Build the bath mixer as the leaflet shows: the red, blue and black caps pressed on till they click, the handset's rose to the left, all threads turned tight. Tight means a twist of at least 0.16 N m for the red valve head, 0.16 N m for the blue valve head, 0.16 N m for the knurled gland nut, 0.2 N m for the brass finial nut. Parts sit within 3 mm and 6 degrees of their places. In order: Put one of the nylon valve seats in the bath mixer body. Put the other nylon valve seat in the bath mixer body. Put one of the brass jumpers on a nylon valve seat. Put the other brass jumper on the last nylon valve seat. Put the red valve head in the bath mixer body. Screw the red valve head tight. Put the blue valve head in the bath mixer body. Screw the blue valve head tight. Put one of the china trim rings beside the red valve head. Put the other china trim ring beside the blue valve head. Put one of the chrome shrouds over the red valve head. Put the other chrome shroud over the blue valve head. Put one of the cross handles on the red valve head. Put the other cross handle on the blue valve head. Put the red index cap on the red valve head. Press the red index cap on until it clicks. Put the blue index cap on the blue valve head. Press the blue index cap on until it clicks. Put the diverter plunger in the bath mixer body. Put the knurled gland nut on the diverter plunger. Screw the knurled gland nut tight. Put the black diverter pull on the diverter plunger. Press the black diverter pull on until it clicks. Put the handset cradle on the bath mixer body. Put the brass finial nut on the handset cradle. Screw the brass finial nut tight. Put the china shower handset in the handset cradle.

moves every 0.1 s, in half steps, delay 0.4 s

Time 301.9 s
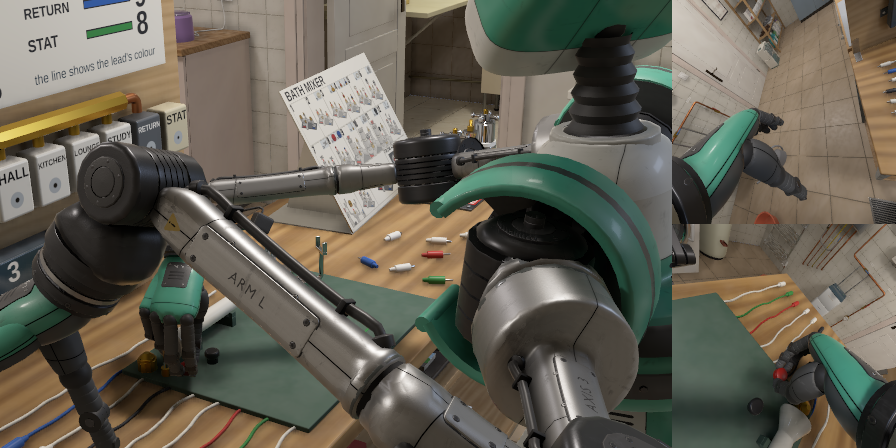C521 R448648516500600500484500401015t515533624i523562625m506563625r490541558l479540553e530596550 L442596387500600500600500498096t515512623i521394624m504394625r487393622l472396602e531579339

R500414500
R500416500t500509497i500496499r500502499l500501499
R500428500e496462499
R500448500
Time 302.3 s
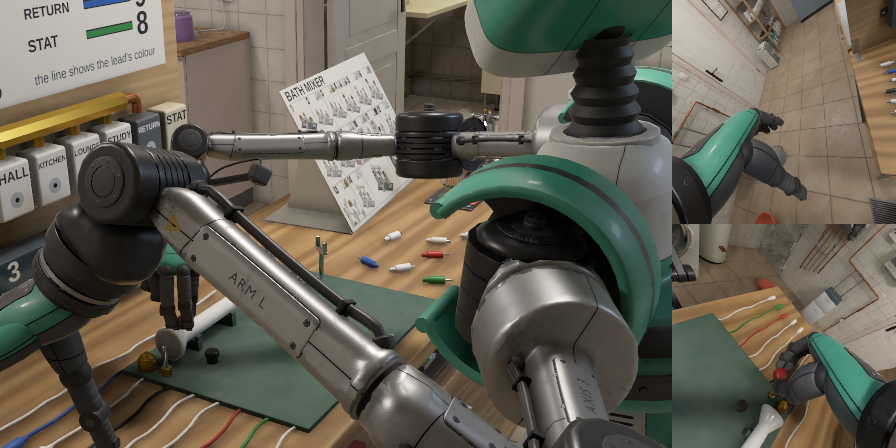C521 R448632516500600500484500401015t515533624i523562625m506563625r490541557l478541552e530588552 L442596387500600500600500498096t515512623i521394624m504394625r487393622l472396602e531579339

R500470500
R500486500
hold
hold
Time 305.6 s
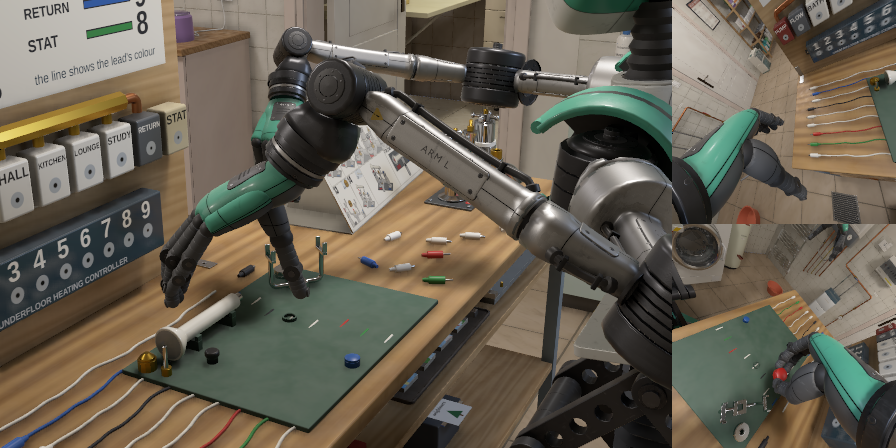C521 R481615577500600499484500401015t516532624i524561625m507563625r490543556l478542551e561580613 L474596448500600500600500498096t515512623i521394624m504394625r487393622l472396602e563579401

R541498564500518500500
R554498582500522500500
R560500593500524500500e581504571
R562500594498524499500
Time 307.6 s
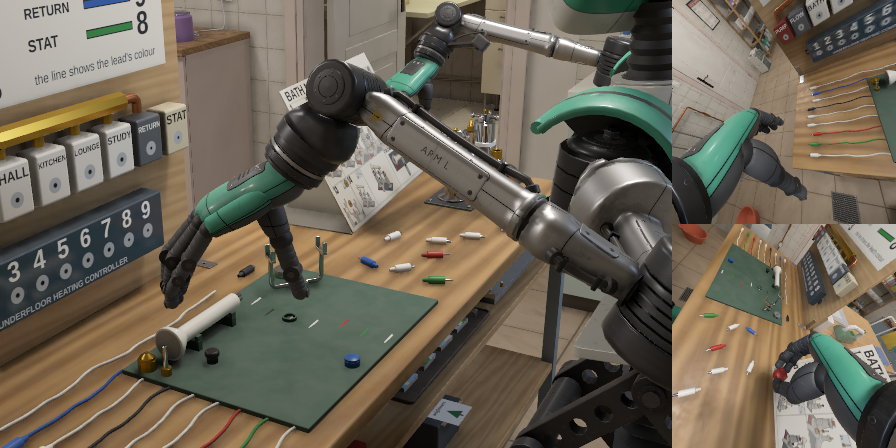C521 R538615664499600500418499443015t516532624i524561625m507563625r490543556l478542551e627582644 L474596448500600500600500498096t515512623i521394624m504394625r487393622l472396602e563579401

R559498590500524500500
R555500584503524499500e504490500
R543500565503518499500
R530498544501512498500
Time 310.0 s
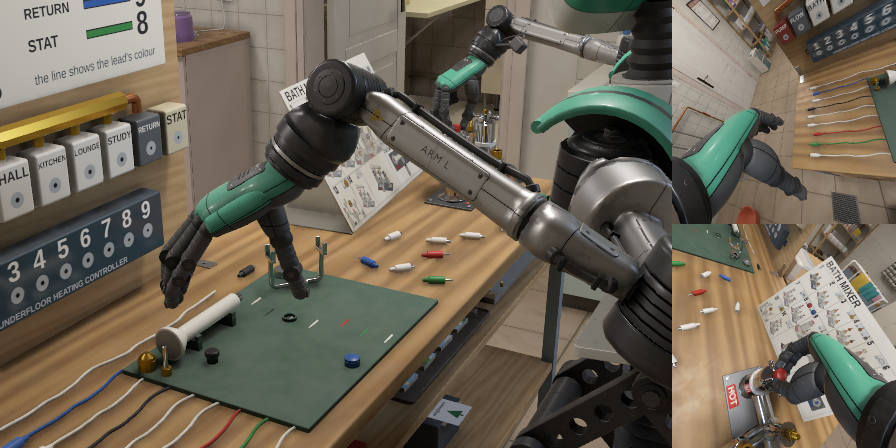C521 R559622697500600500404500471015t516532624i524561625m507563625r490543556l478542551e632582643 L474596448500600500600500498096t515512623i521394624m504394625r487393622l472396602e563579401

Rt500499500i500501500m501502500
Rt500499500i500502500m500502500
Rt500498500i500503500m500503500
Rt500496500i500504500m500504500
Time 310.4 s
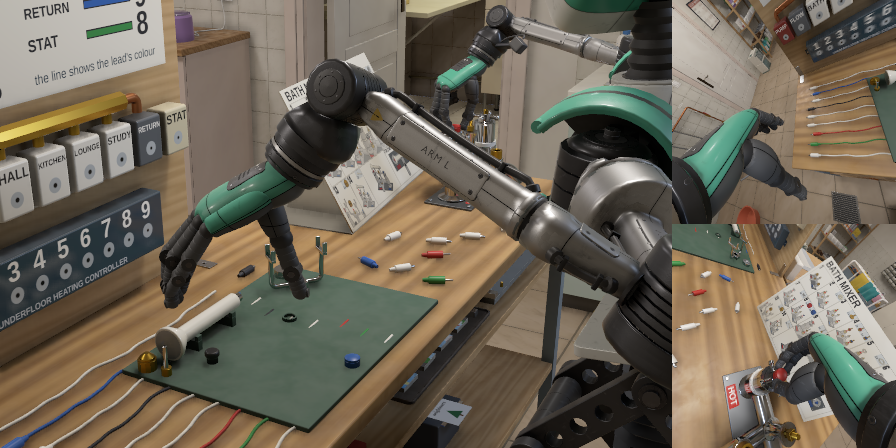C521 R559622697500600500404500471017t516531624i524562625m506563625r490543556l478542551e632582643 L474596448500600500600500498096t515512623i521394624m504394625r487393622l472396602e563579401

Rm500503500
Ri500503500r500498503l501498502
Rt500498500r500497504l501498505
R500498500t499499500i500502500r500498507l501498505
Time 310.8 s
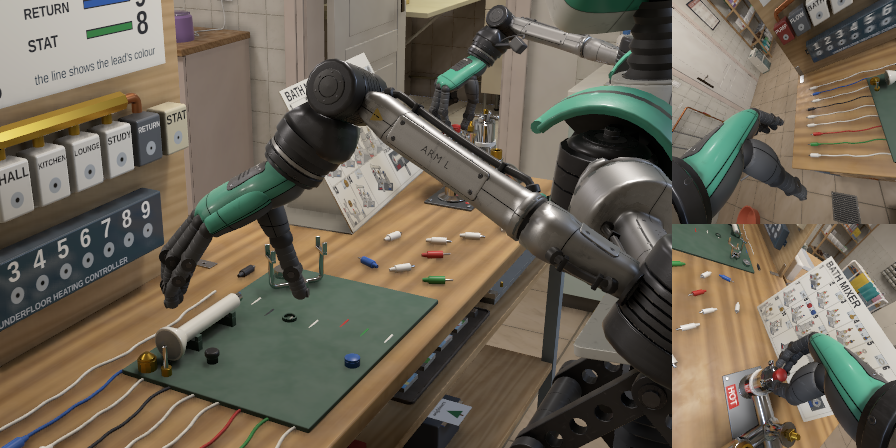C521 R559622697500600500404500471023t516528624i524565625m507567625r490543556l478542551e632582643 L474596448500600500600500498096t515512623i521394624m504394625r487393622l472396602e563579401

R497492501l500500502
R497484503r500499503l500500502
R498482506r500500502
R499482508r500500502l501499503
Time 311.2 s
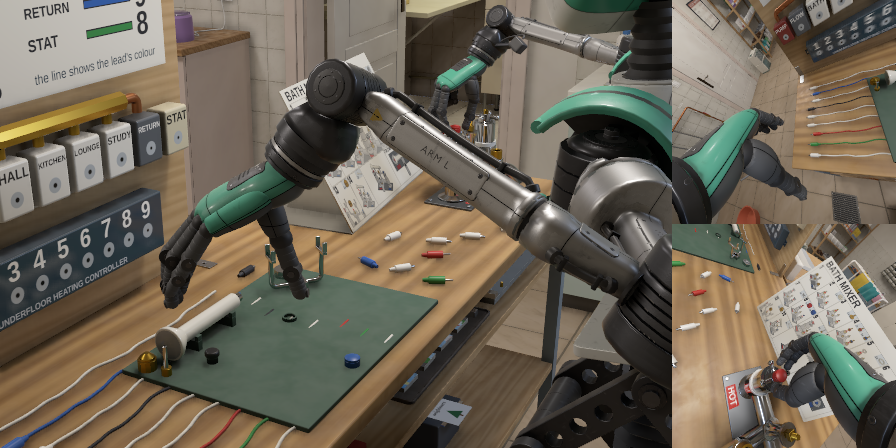C521 R559621697500600500404500471028t516525624i524568625m507568625r490540561l479539555e632582643 L474596448500600500600500498096t515512623i521394624m504394625r487393622l472396602e563579401

Rr500500502l500500502
Rl500500502
hold
R500498500
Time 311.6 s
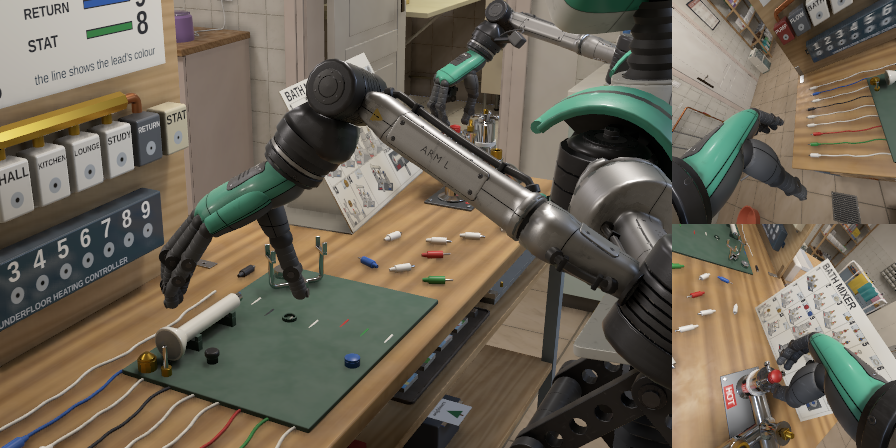C521 R559618699500600500404500471028t515525624i524569625m507568625r490540565l479539558e629581644 L474596448500600500600500498096t515512623i521394624m504394625r487393622l472396602e563579401

Rt500503500i500499500m500498500
Rt500505500i500496500m500496500
R500500500t500505500m500496500
Rt500505500i500496500m500495500
Rt500504500i500496500m500496500
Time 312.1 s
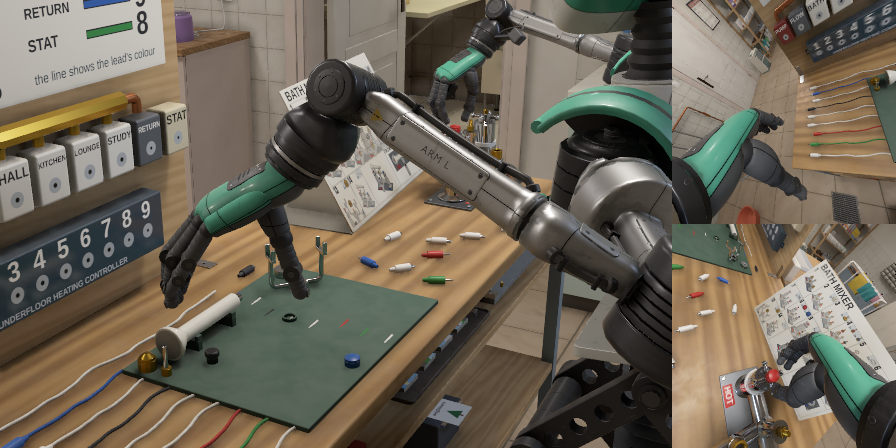C521 R559618699500600500404500471027t515526624i524569625m507568625r490540566l478539560e629581644 L474596448500600500600500498096t515512623i521394624m504394625r487393622l472396602e563579401

Rt500504500i500496500m500495500
Rt500504500i500496500m500495500
Rt500504500i500496500m500495500
Rt500504500i500496500m500495500
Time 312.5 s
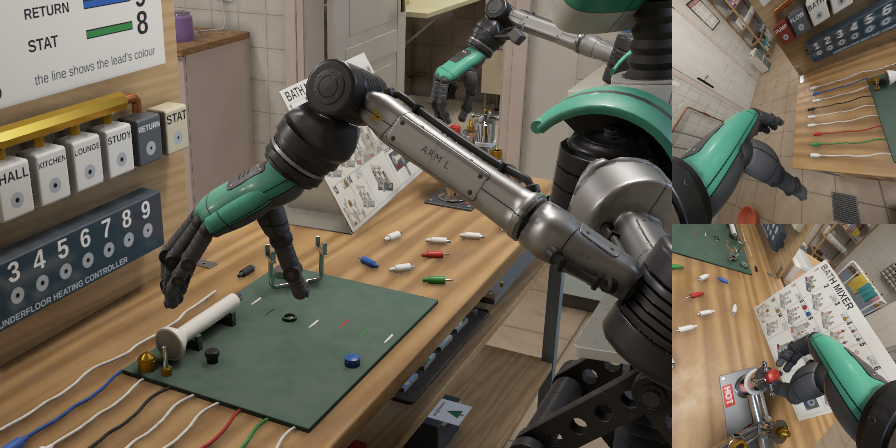C521 R559618699500600500404500471015t515532624i524563625m507562625r490540566l478539560e629581644 L474596448500600500600500498096t515512623i521394624m504394625r487393622l472396602e563579401

Rt500504500i500496500m500495500
Rt500504500i500496500m500495500
Rt500505500i500496500m500496500
Ri500495500
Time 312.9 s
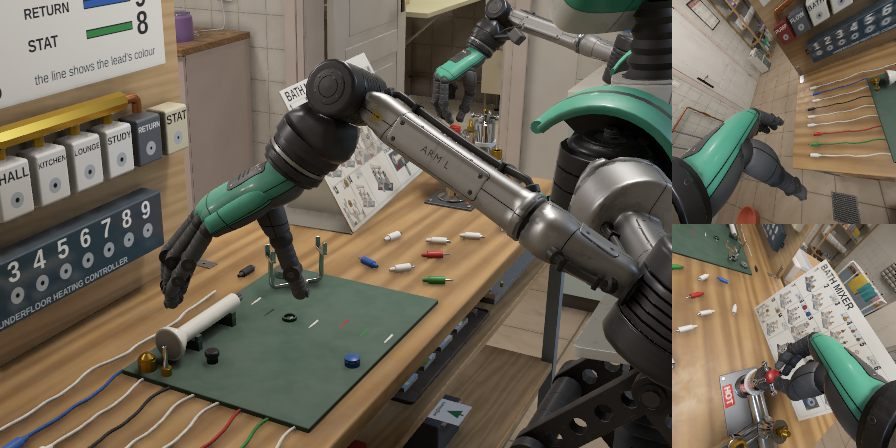C521 R559618699500600500404500471004t515537624i524558625m507555625r490540566l478539560e629581644 L474596448500600500600500498096t515512623i521394624m504394625r487393622l472396602e563579401

R500506500t500502500i500499500
R500510500t501510496i499496498m499495497r500501499l501500499
R500512500t502522490i497491496m499489494r500500497l501500497
R500514500t502525488i497489495m499488493r500500497
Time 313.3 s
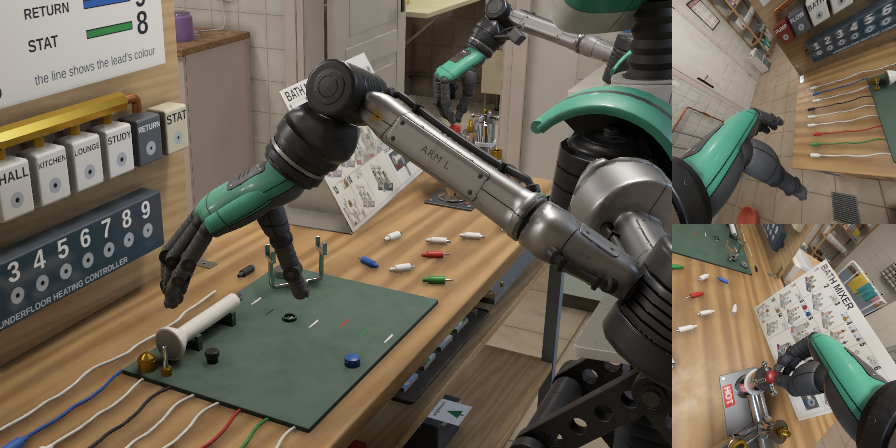C521 R559618699500600500404500471000t515541625i524553625m507551626r490540566l478539560e629581644 L474596448500600500600500498096t515512623i521394624m504394625r487393622l472396602e563579401

R500518500t504532482i496485493m498485491r500500497l501500497
R499522502500500500500t504532482r500500497l501501497
R499522502r500500497
Ri498484493r500500497l500500498
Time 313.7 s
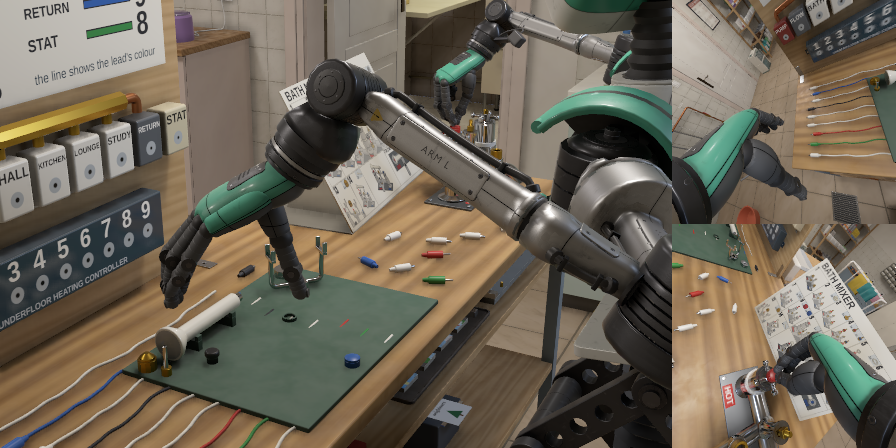C521 R559619699500600500404500471000t516544624i523552625m508549624r490540563l479539557e629581644 L474596448500600500600500498096t515512623i521394624m504394625r487393622l472396602e563579401

Rr500501497l500500498
Ri497485493l500500498
Rt504527485i495488494
R508512501t502508495i496496497m500502500r500500501l500500501
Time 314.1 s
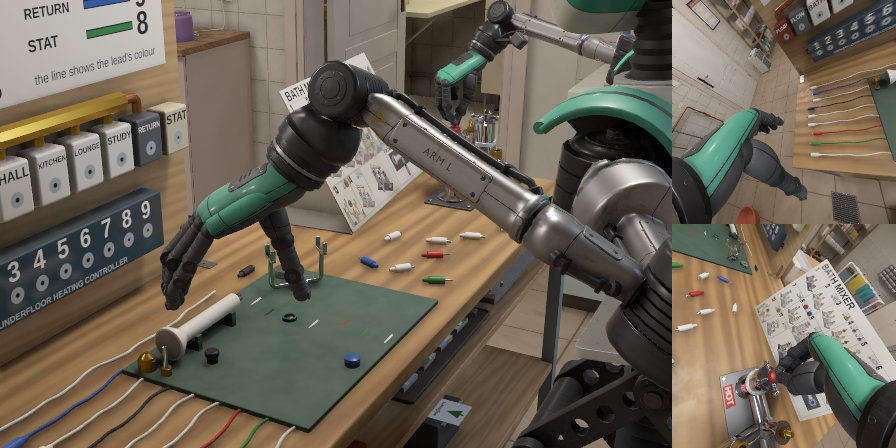C521 R559619699499600501404499472000t515545623i522552625m505547623r490540560l479540554e630582643 L474596448500600500600500498096t515512623i521394624m504394625r487393622l472396602e563579401

R511504500t499483504i499511502m501518504r500500504l501499502
R509496499t500473506i500522503m501523505r500499504l500500504
R505492498t499466507i501517502r500500507l500499504
R499490497i502517503
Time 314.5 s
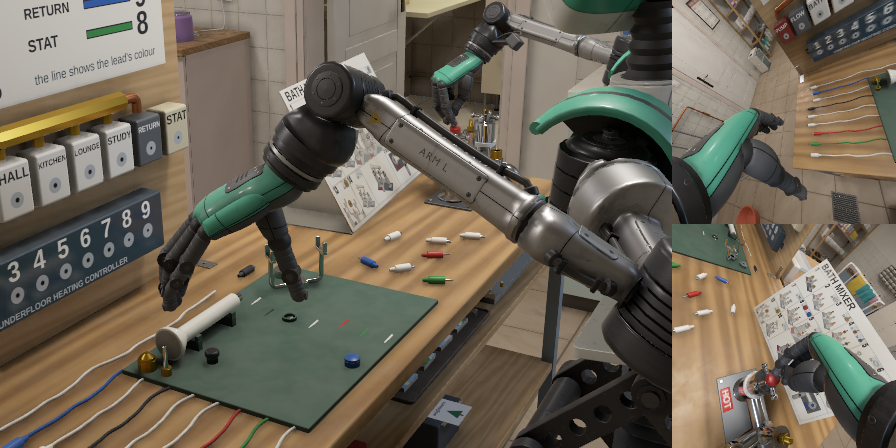C521 R557620698499600500404499471000t516558618i525546622m505542620r490541558l479540553e629582643 L474596448500600500600500498096t515512623i521394624m504394625r487393622l472396602e563579401

R497496497t499466509i502518504r500500502l500500502
R499506497t498467509i503519505r499500501l500500502
R501514498i499510502m501518506
R501518498
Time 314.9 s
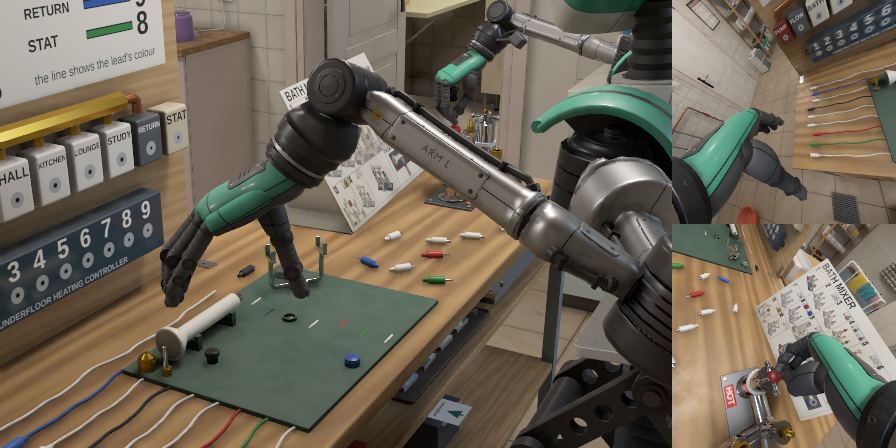C521 R559619698500600500404500472000t516556615i524552621m505545615r491540565l479539557e631581643 L474596449500600500600500498096t515512623i521394624m504394625r487393622l472396602e563579401

R501518498t500498500
R500510500t501500501i499500500m500502500
hold
hold
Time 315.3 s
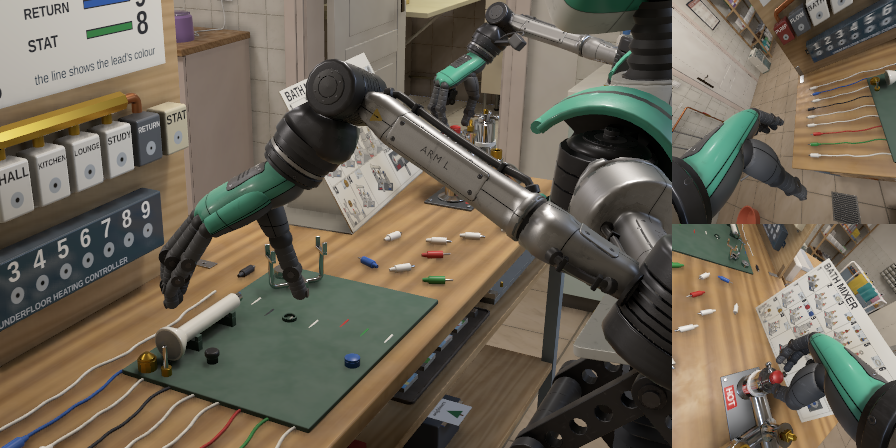C521 R559622697500600500404500471032t514523624i524571626m506569625r490540566l478539559e631582643 L474596448500600500600500498096t515512623i521394624m504394625r487393622l472396602e563579401

hold
hold
hold
Rt500506500i500494500m500495500
hold
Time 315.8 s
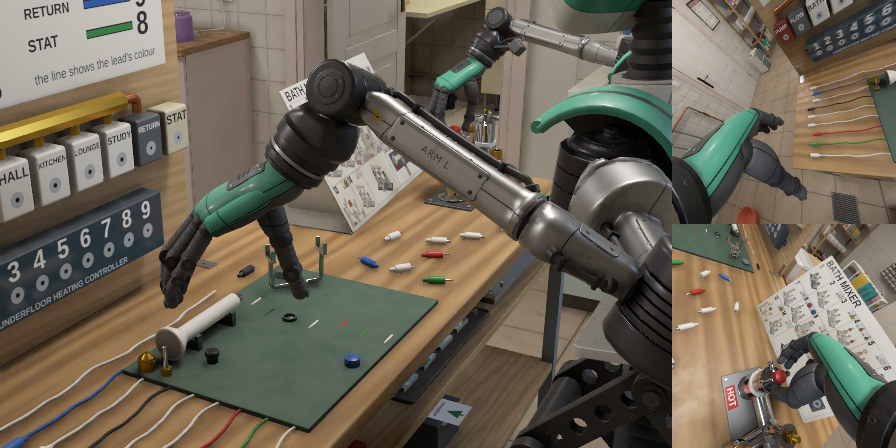C521 R558622697500600500404500471032t515524625i524571626m506570625r490540566l478539559e632582643 L474596448500600500600500498096t515512623i521394624m504394625r487393622l472396602e563579401

Rt500506500i500493500m500495500
Rt500501500i500494500m500495500
Ri500494500m500495500
Ri500493500m500495500
Ri500493500m500495500
Ri500498499m500495500
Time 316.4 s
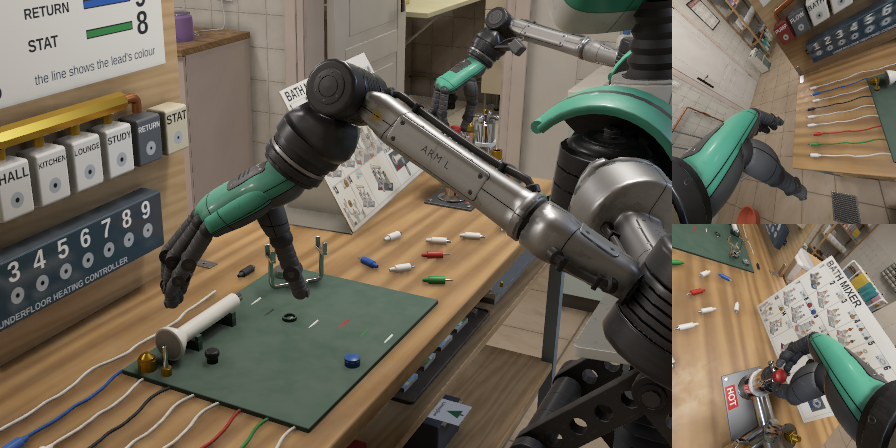C521 R559622697500600500404500471020t515528625i524563626m506564625r490540566l478539559e632582643 L474596448500600500600500498096t515512623i521394624m504394625r487393622l472396602e563579401

Rt500507498i499496498m500498499
Rt501515496i499493497m500496497r500500498l501501499
Rt502518495i498491497m500495496r500500497l501501497
R500500500m500494497
